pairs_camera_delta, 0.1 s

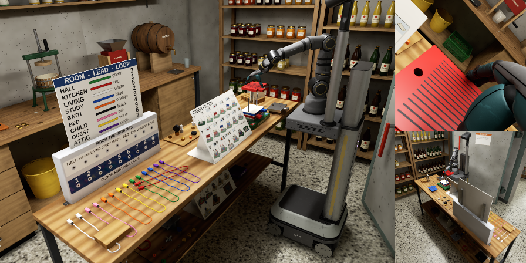R 349 -277 1817, 1 91 42, -79 -25 56, 81, tips 13 -19 99, 18 92 102, 3 90 104. Base. Camera 823, -4 -90 -44

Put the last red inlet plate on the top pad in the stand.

position x=+0 y=+0 z=+0 thumb thumb_x=+0 thumb_y=+21 thumb_z=+6 index index_x=+0 index_y=-10 index_z=+3 middle middle_x=+0 middle_y=-14 middle_z=+1 | base forward=+0 left=-22 turn_left=+0.0
